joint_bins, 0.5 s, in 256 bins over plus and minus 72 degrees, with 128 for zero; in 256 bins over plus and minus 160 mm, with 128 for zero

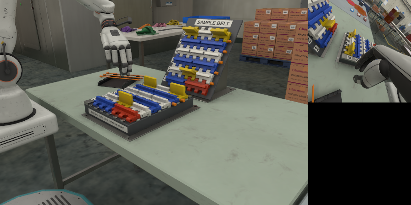R joints -5 11 109 -64 95 99, 516 -92 103, 0 -2 -100, -32 -95 2, 21, tips 21 45 177, 34 87 178, 9 88 178, -14 57 94, -30 55 85. Torso joints 406. Base. Camera -164 -1003 402, 64 68 -37, 72 -69 -3

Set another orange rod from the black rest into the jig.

121 149 101 132 161 144 39 128 128 128 128 128 128 128 128 128 128 128 128 128 128 128 128 128 128 128
